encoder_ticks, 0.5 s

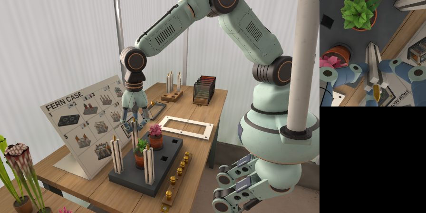R joints -40 34 85 -9 52 43, 429 366 147, 5 2 -100, 100 3 5, 19, tips 0 -15 145, 18 9 146, -16 7 146. Torso joints 250. Base. Camera 99 879 504, 37 -83 -42, -92 -40 -2
1592,2436,3014,1951,2635,2539,19,0,-15,145,18,9,146,-16,7,146,250,0,0,2048

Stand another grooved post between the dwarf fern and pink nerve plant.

1593,2443,3018,1950,2625,2540,25,0,-19,145,21,11,146,-19,9,146,250,0,0,2048
